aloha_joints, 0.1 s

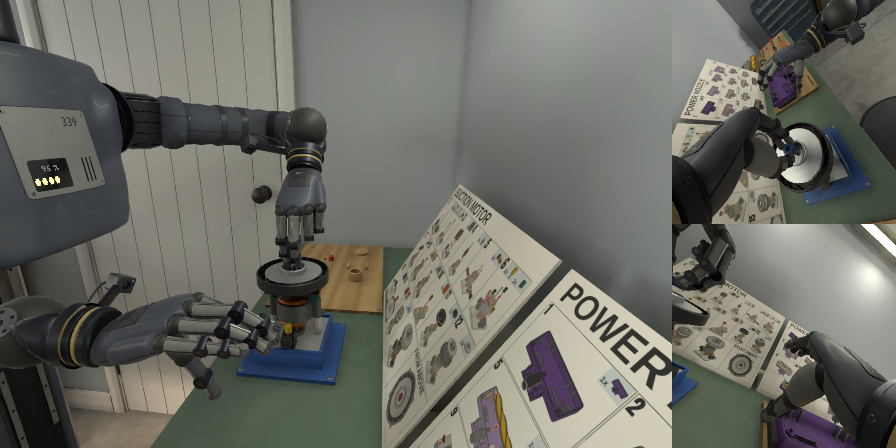R joints -29 12 -23 139 -50 -29 51, 414 -124 126, 76 11 -64, 65 -3 76, 96, tips 15 -12 123, 21 106 124, 4 106 125, -13 107 122, -28 104 102. L joints 85 49 -88 118 99 -55 -22, 427 78 176, 0 0 -100, -8 100 0, 11, tips 15 -33 124, 23 -60 125, 6 -59 125, -10 -43 56, -22 -42 51. Torso joints 748. Base. Camera 561 -421 372, -12 95 -28, 99 12 -1
[1.486, 0.862, -1.531, 2.051, 1.730, -0.964, -0.376, 0.12, 0.015, -0.033, 0.124, 0.023, -0.060, 0.125, 0.006, -0.059, 0.125, -0.010, -0.043, 0.056, -0.022, -0.042, 0.051, -0.515, 0.216, -0.400, 2.420, -0.869, -0.510, 0.898, 1.00, 0.015, -0.012, 0.123, 0.021, 0.106, 0.124, 0.004, 0.106, 0.125, -0.013, 0.107, 0.122, -0.028, 0.104, 0.102, 0.748, 0.000, 0.000, 0.000]

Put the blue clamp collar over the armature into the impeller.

[1.461, 0.881, -1.519, 2.047, 1.759, -0.945, -0.423, 0.00, 0.016, -0.040, 0.122, 0.023, -0.056, 0.124, 0.006, -0.055, 0.123, -0.010, -0.043, 0.056, -0.022, -0.042, 0.051, -0.515, 0.215, -0.401, 2.420, -0.871, -0.510, 0.897, 1.00, 0.015, -0.012, 0.123, 0.021, 0.106, 0.124, 0.004, 0.106, 0.125, -0.013, 0.107, 0.122, -0.028, 0.104, 0.102, 0.748, 0.000, 0.000, 0.000]
